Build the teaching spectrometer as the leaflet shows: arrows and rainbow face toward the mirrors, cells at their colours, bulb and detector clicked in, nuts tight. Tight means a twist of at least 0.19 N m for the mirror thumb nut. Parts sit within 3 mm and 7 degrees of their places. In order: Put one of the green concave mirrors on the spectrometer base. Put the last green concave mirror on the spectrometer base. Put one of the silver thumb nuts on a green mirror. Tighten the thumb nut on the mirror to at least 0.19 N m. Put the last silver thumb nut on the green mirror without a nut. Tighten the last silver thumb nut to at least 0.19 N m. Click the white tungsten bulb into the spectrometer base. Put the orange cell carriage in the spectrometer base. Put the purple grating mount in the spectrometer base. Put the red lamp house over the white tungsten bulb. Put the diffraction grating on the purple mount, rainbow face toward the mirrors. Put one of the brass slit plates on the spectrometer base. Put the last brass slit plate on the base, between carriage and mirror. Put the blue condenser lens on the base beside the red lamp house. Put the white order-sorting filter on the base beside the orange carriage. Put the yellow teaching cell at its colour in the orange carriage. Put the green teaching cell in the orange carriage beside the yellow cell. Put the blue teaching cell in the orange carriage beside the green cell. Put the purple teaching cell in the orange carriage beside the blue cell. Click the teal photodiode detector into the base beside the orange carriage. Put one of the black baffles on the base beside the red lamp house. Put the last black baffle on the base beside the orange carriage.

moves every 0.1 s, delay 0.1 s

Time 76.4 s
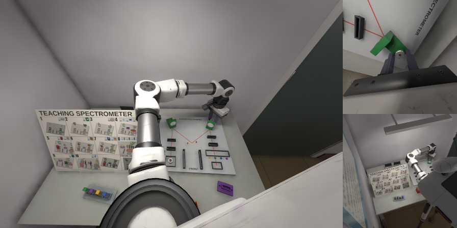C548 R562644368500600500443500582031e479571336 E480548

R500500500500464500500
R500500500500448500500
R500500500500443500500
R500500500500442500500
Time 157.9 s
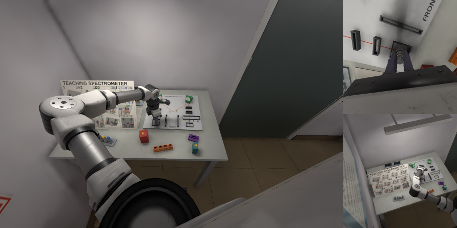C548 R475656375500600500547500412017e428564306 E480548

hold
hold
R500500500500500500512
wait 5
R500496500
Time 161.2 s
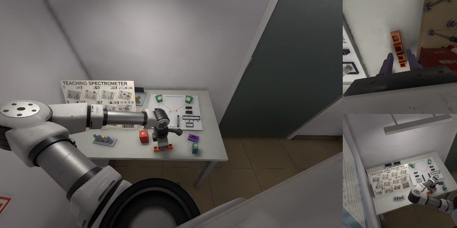C548 R489658331500600500520500402037e420557291 E480548

R500509500
R501503500
hold
R500500500
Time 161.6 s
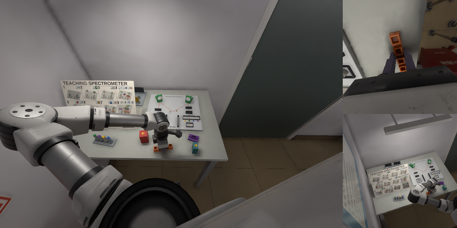C548 R489660331500600500520500402019e420558293 E480548

hold
R500498500
R501489501
R503479504
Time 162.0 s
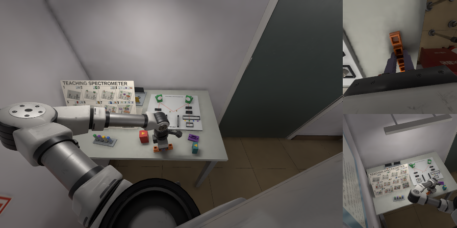C548 R489658331500600500520500402019e420557292 E480548

R508474510500502500500
R515474518500503500500
R523480528500504500500
R529487536500504500500
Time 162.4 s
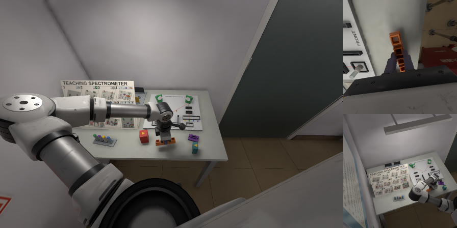C548 R495648338500600500516500401019e425553297 E480548

R534493542500505500500
R538497545501506500500
R539499547501506500500
R539500547501506500500
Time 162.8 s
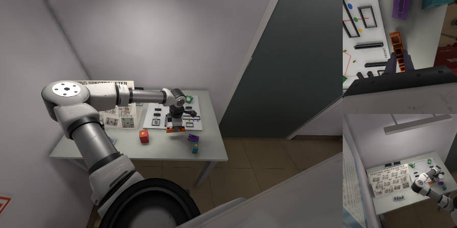C548 R511646358500600500508500400019e439557314 E480548

R539501547501506499500
R539501547501506500500
R537504545501505500500
R533507540501505500500
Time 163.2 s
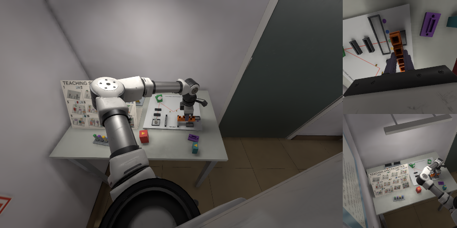C548 R528646378500600500499500400019e457564327 E480548

R522511528
R510513514
R503510506
R501504503
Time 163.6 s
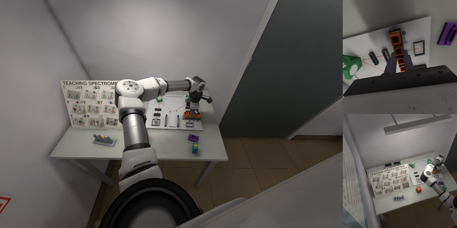C548 R534651386501600500497500400019e466569332 E480548

hold
R500501500
hold
hold
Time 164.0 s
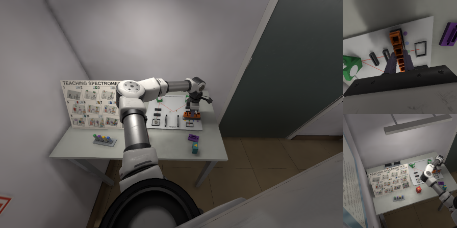C548 R534651386501600501497501400019e466569332 E480548

hold
R500501499
R500503499
R499505499499500500500
R500506499
R500506499
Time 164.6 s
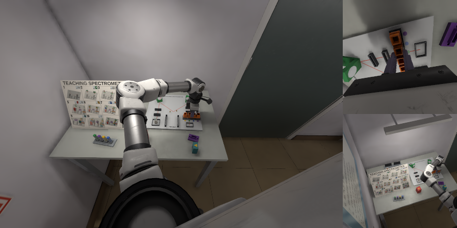C548 R534653386501600500497500400019e466570332 E480548

R500505500
R500505500
R500506500
R500506500
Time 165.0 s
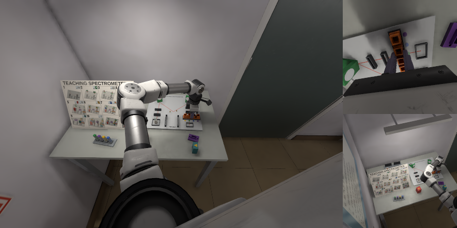C548 R534655386501600500497500400019e466572332 E480548

R500505500
R500506500
R500500500
hold
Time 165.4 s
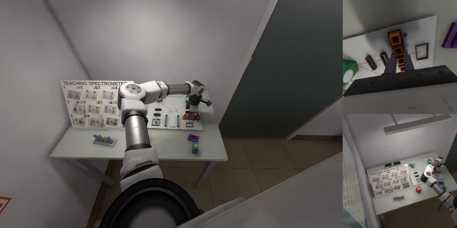C548 R534656386501600500497500400019e467572333 E480548

hold
hold
hold
hold
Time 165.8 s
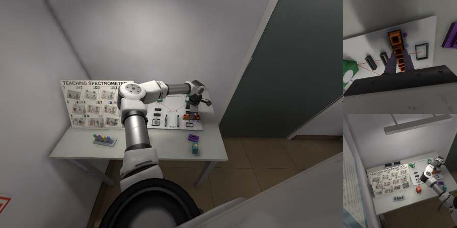C548 R534656386501600500497500400019e466572332 E480548

R500501500500500500511
hold
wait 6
R500499500
R500491500
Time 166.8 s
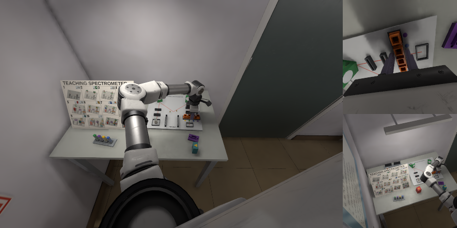C548 R534656386501600500497500400030e466572332 E480548

R500482499
R500479492500502500500
R500482483500504500527
R500489470500506500500
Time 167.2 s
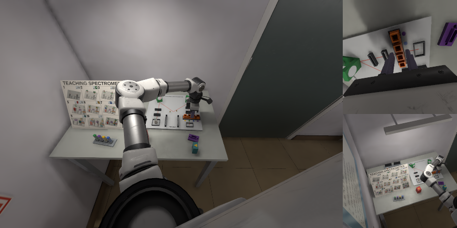C548 R534649383501600500494500400030e464567331 E480548

R500496458500509500500
R500500450499511500500
R500502446499512500500
R500506449499511500500
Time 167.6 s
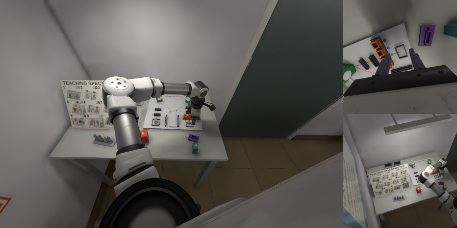C548 R534648365500600500481500402057e456562327 E480548

R500510458500509500500
R500512473500506500500
R500513486
R501510494499501500500
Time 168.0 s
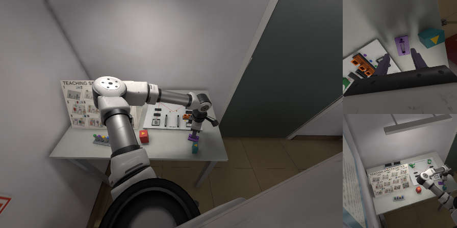C548 R534652349500600500470500405057e453563325 E480548

hold
R500501499
hold
hold
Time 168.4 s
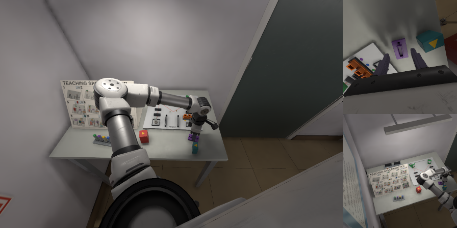C548 R534654348500600500469500405057e454563326 E480548

hold
R499509500
R498518499
R499521499
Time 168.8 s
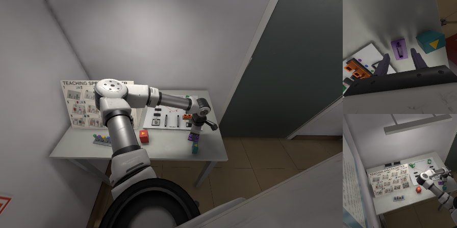C548 R534658348500600500469500405057e454565326 E480548

R500518500500500500473
R500510500
hold
hold
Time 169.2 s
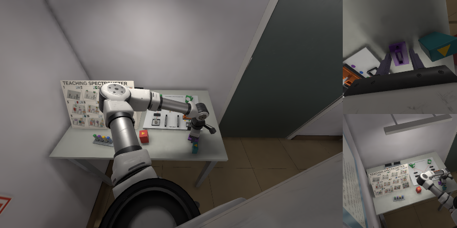C548 R534663348500600500469500405040e455568327 E480548

hold
R500500500
R500498500
R499489502500499500500
R497478505500498500500
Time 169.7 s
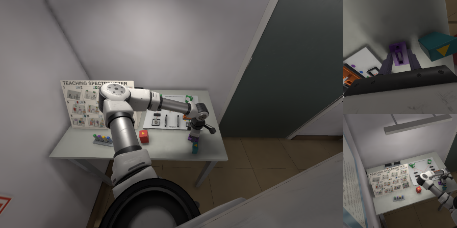C548 R534661348500600500470500405039e454567326 E480548

R493473513500496500500
R488474522500493500500
R482480532500490500500
R476487541500488500500
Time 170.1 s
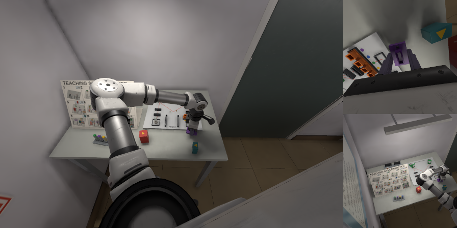C548 R529650357500600500479500402039e451562324 E480548

R472494549500487500500
R470498554501486500500
R469500556501485500500
R469501555501486501500
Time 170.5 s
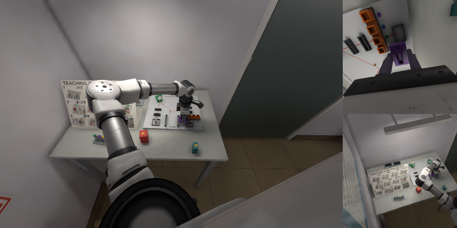C548 R516648379501600500500500400039e450564324 E480548

R470504552501487501500
R473507548501488500500
R481511532501492500500
R491513517
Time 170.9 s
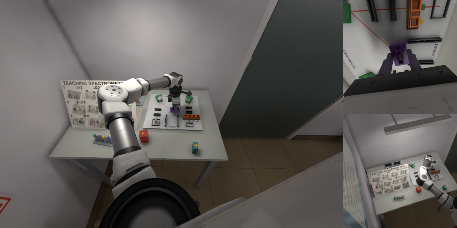C548 R504651398501600500517500401039e454570327 E480548

R497510507
R499505503
hold
hold
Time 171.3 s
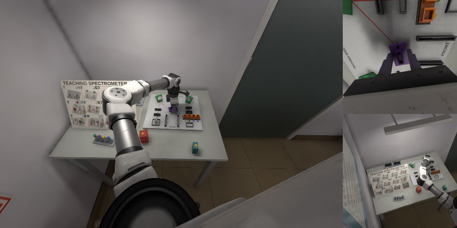C548 R503654401500600501517501402039e455572328 E480548

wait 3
R501501500
R501504500
R501505500499500500500
R501505500
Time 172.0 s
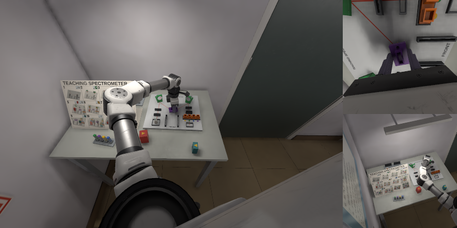C548 R504655401500600500517500401039e456573328 E480548

R501505500
R500506500
R500506500
R500506500
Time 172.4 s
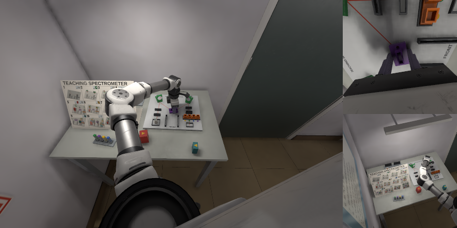C548 R504658401500600500517500401039e456575328 E480548

R500505500
R500505500
R500505500
R500500500
